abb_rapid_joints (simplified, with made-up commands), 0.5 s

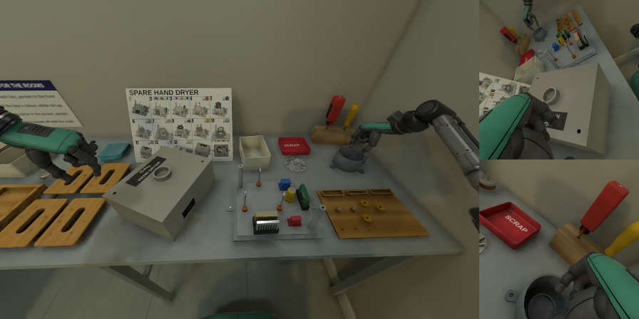R joints 63 49 -25 50 73 -71 -26, 631 -479 96, -3 16 -99, 98 19 0, 16, tips 15 25 124, 15 69 126, 7 43 74, -10 40 66, -22 39 59. L joints 82 88 -66 101 124 -81 -62, 423 367 193, -1 -1 -100, -27 96 0, 26, tips 15 -19 124, 15 -75 125, 7 -43 74, -10 -40 66, -21 -39 59. Torso joints 240. Base. Camera 148 -2 478, 75 -3 -67, -3 -100 0
T_ROB_R: MoveAbsJ [62.7,48.8,-24.7,49.7,72.9,-71.5,-25.7], v10, fine, tool0;
T_ROB_R: g_MoveTo 16.1;
T_ROB_R: Set_thumb [14.9,25.0,124.1];
T_ROB_R: Set_index [15.0,68.8,125.7];
T_ROB_R: Set_middle [6.6,43.4,73.9];
T_ROB_R: Set_ring [-10.1,40.2,66.0];
T_ROB_R: Set_little [-21.7,39.3,59.1];
T_ROB_L: MoveAbsJ [82.1,88.3,-66.0,100.6,124.2,-81.0,-61.9], v10, fine, tool0;
T_ROB_L: g_MoveTo 25.5;
T_ROB_L: Set_thumb [14.9,-18.7,124.3];
T_ROB_L: Set_index [14.7,-75.1,124.9];
T_ROB_L: Set_middle [6.6,-43.3,73.9];
T_ROB_L: Set_ring [-9.8,-40.3,66.1];
T_ROB_L: Set_little [-21.0,-39.5,59.2];
Set_torso [239.6];
Set_base [0.0,0.0,0.0];

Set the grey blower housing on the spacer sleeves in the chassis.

T_ROB_R: MoveAbsJ [63.1,48.5,-24.8,48.9,72.7,-71.4,-26.1], v30, fine, tool0;
T_ROB_R: g_MoveTo 15.7;
T_ROB_R: Set_thumb [14.8,24.6,124.1];
T_ROB_R: Set_index [14.8,68.4,125.6];
T_ROB_R: Set_middle [6.5,43.6,74.0];
T_ROB_R: Set_ring [-10.2,40.9,65.1];
T_ROB_R: Set_little [-21.5,39.3,59.2];
T_ROB_L: MoveAbsJ [82.1,88.0,-66.1,100.3,124.0,-81.0,-61.8], v30, fine, tool0;
T_ROB_L: g_MoveTo 25.7;
T_ROB_L: Set_thumb [15.1,-18.8,124.3];
T_ROB_L: Set_index [14.6,-75.0,124.9];
T_ROB_L: Set_middle [6.6,-43.7,73.2];
T_ROB_L: Set_ring [-9.8,-40.3,65.4];
T_ROB_L: Set_little [-21.4,-39.4,58.5];
Set_base [13.6,0.0,0.0];
